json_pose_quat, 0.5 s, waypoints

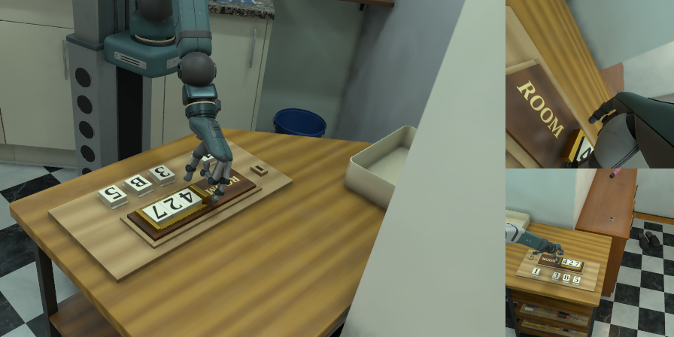R 516 -438 59, -9 -37 -93, 95 -30 3, 49, tips 15 2 125, 16 90 126, 6 44 73. Camera 913 -1145 660, -32 77 -56, 88 46 14
{"arm": {"position": [0.516, -0.438, 0.059], "rotation": [0.123, 0.793, 0.578, -0.147], "gripper": 0.049, "thumb": [0.015, 0.002, 0.125], "index": [0.016, 0.090, 0.126], "middle": [0.006, 0.044, 0.073]}}

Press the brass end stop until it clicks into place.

{"arm": {"position": [0.536, -0.462, 0.064], "rotation": [0.051, 0.883, 0.464, -0.053], "gripper": 0.048, "thumb": [0.015, 0.004, 0.125], "middle": [0.006, 0.044, 0.074]}}
